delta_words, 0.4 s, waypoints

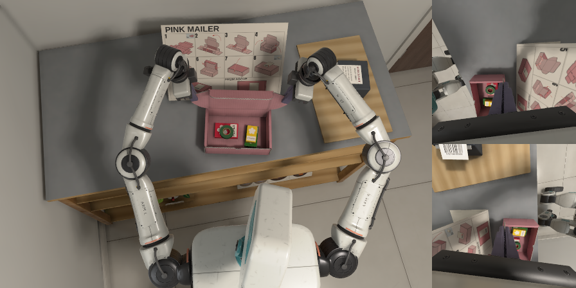R 236 1200 568, -21 98 3, -15 0 -99, 2. L -72 1198 575, 21 98 2, -11 0 99, 2. Base. Camera 1373, 0 95 32, 100 0 0

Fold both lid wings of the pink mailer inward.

R left 13 near 26 cw 34 close 2 L right 12 near 27 ccw 34 close 2 B500500500
